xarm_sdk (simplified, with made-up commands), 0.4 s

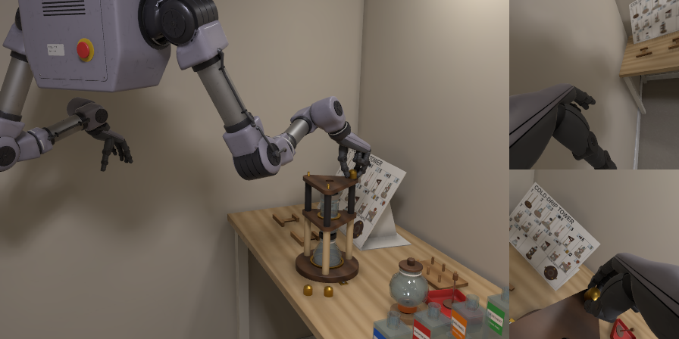R 531 -445 301, 1 1 -100, 80 -60 0, 17, tips 15 32 124, 22 64 125, 5 65 125, -12 43 56, -28 40 51. L 333 307 291, 0 -1 -100, -100 0 0, 96, tips 15 12 123, 26 -105 124, 5 -106 125, -16 -106 122, -40 -102 103. Base. Camera -827 -835 706, 85 45 -27, 47 -88 -1
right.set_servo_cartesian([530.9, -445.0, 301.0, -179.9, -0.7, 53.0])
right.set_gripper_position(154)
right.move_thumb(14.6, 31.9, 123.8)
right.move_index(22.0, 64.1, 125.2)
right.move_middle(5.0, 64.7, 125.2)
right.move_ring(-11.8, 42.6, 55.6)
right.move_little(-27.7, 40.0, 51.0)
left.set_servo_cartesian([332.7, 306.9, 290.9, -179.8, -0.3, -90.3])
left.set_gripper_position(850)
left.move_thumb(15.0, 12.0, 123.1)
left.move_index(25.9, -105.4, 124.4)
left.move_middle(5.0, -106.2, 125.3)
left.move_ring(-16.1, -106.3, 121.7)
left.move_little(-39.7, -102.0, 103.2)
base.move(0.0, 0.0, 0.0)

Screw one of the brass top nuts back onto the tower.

right.set_servo_cartesian([533.0, -447.4, 301.9, -180.0, 0.1, -0.4])
right.set_gripper_position(23)
right.move_thumb(17.4, 52.8, 116.8)
right.move_index(21.0, 54.9, 122.3)
right.move_middle(5.0, 54.7, 121.3)
right.move_ring(-11.6, 42.4, 55.7)
right.move_little(-27.4, 39.6, 51.2)
left.set_servo_cartesian([332.9, 306.3, 290.8, -179.8, -0.4, -90.3])
